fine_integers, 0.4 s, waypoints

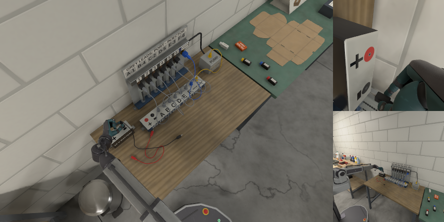R 849 77 923, 18 -87 -46, 95 28 -16, 0, tips 17 37 122, 16 61 122, 7 32 69, -8 29 64, -17 31 56. Base. Camera 362 40 1949, 38 -20 -90, -50 -87 -2
84921,7699,92262,12262,18143,-9272,0,1668,3720,12235,1583,6150,12210,707,3209,6924,-778,2876,6388,-1710,3135,5630,0,0,0

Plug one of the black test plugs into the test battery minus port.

84904,7667,91705,12661,17730,-8399,11,1658,4728,11850,1697,5291,12028,701,3207,6995,-861,2925,6305,-1649,3136,5701,5,3,1
